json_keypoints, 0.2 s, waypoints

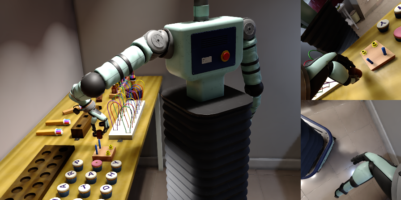R 55 -335 555, -67 24 -70, 64 -27 -72, 81, tips 13 -10 103, 18 89 104, 3 90 105. L 160 458 902, 7 14 -99, 42 89 16, 19, tips 13 -23 104, 20 -55 106, 5 -55 105. Base. Camera -1164 842 1588, 83 -41 -37, -47 -88 -6
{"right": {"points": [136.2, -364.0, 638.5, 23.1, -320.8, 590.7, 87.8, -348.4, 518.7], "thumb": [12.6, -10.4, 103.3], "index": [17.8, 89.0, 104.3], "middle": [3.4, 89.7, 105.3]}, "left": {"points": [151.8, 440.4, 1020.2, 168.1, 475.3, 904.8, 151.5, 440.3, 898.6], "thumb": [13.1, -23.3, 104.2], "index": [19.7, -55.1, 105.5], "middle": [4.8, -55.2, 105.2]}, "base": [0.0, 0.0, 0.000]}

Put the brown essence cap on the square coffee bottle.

{"right": {"points": [136.4, -364.0, 638.5, 23.2, -320.9, 590.9, 87.8, -348.4, 518.8], "thumb": [12.6, -10.3, 103.3], "middle": [3.4, 89.6, 105.3]}, "left": {"points": [158.9, 443.0, 1044.0, 162.3, 470.8, 926.7, 159.4, 446.6, 923.5], "thumb": [13.9, -35.7, 101.3], "index": [18.8, -48.6, 103.9], "middle": [5.5, -48.6, 102.9]}}
